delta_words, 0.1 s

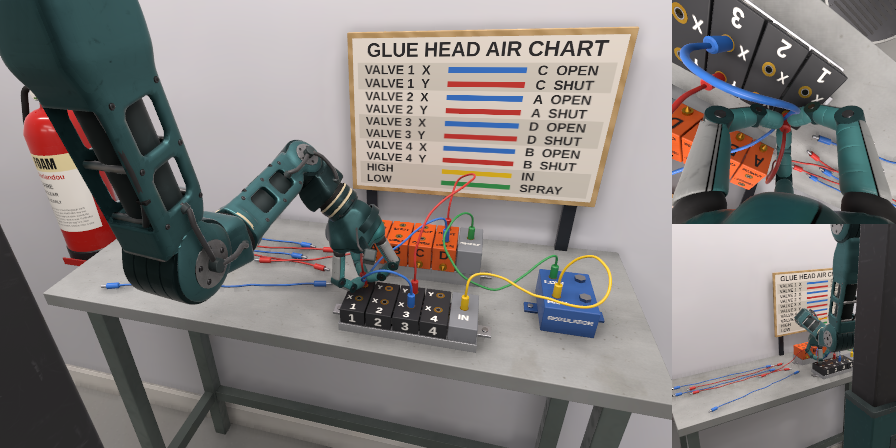R 27 480 654, 15 99 8, -95 12 29, 8, tips 0 -10 135, 11 7 137, -12 7 137. Base. Camera 534, -3 48 87, 100 5 0

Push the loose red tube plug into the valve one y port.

R down 2 tipaway 0 open 6t500490502i505503499m495503500 B500500500
